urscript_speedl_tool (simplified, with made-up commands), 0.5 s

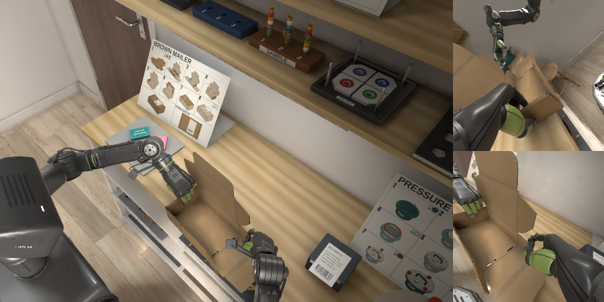R 57 976 458, -36 92 13, 41 3 91, 0, tips 33 81 93, 29 111 121, 5 39 67, -10 37 60, -21 36 58. L -143 1035 668, 19 98 -8, -68 19 71, 2, tips 14 -31 124, 17 -49 121, 7 -47 61, -10 -43 56, -22 -42 50. Base. Camera 1876, 0 75 66, 100 0 0

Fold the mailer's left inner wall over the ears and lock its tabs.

right: speedl(in_tool([0.064, -0.046, 0.014, 0.13, -0.46, -0.22]), a=5)
right: rq_move(255)
right: set_thumb([-0.002, -0.001, -0.001])
right: set_index([0.000, 0.000, 0.000])
right: set_middle([0.000, 0.000, 0.000])
right: set_ring([0.000, 0.000, -0.002])
right: set_little([-0.002, -0.001, -0.003])
left: speedl(in_tool([0.000, 0.000, 0.000, 0.00, 0.00, 0.00]), a=5)
left: rq_move(255)
left: set_thumb([0.000, 0.000, 0.000])
left: set_index([0.000, 0.000, 0.000])
left: set_middle([0.000, 0.000, 0.000])
left: set_ring([0.000, 0.000, 0.000])
left: set_little([0.000, 0.000, 0.000])
set_base([0.000, 0.000, 0.000])
